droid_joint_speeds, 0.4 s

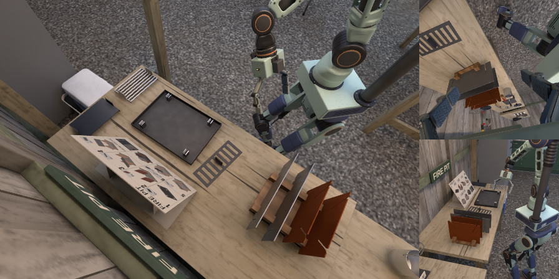R joints 27 12 28 124 27 65 45, 332 123 286, -25 49 -83, -87 -49 -2, 138. Torso joints 377. Base. Camera 689 525 906, -13 -42 -90, -98 19 6

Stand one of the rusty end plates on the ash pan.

[-0.26, -0.01, 0.87, -0.21, -0.91, -0.16, 0.21, 0.00, -0.001, 0.000, 0.000, 0.000]
